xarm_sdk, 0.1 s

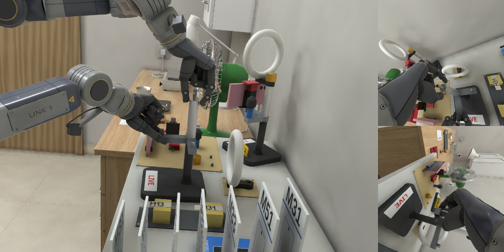R 548 84 133, 73 22 -65, -29 96 0, 7, tips 16 31 125, 17 61 126, 6 45 62, -10 43 56, -22 41 51. L 614 101 232, 0 0 -100, -83 -56 0, 6, tips 2 -32 124, 28 -62 125, 7 -44 69, -10 -42 62, -21 -41 56. Camera 733 -659 453, -15 92 -35, 98 20 9
right.set_servo_cartesian([547.6, 83.6, 132.6, -179.9, 49.8, -162.9])
right.set_gripper_position(60)
right.move_thumb(16.3, 31.4, 124.8)
right.move_index(16.7, 61.3, 125.6)
right.move_middle(6.5, 44.9, 62.3)
right.move_ring(-10.0, 43.0, 56.3)
right.move_little(-21.8, 41.4, 51.3)
left.set_servo_cartesian([613.9, 101.3, 231.6, 179.9, 0.1, -55.7])
left.set_gripper_position(52)
left.move_thumb(1.8, -32.4, 124.4)
left.move_index(28.5, -62.2, 125.3)
left.move_middle(6.6, -44.4, 69.4)
left.move_ring(-9.9, -41.9, 62.2)
left.move_little(-21.5, -41.1, 56.1)

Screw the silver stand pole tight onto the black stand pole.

right.set_servo_cartesian([547.5, 83.3, 132.7, -179.9, 49.8, -162.9])
right.set_gripper_position(0)
right.move_thumb(17.3, 43.4, 121.6)
right.move_index(18.0, 49.3, 121.9)
right.move_middle(6.5, 45.0, 62.2)
right.move_ring(-10.1, 43.3, 56.1)
right.move_little(-21.4, 41.1, 51.1)
left.set_servo_cartesian([613.7, 100.7, 231.8, 179.9, 0.1, -55.8])
left.set_gripper_position(126)
left.move_thumb(16.8, -26.4, 124.4)
left.move_index(14.5, -67.2, 125.3)
left.move_middle(6.6, -44.4, 68.7)
left.move_ring(-10.0, -41.9, 62.3)
left.move_little(-22.0, -41.1, 56.2)
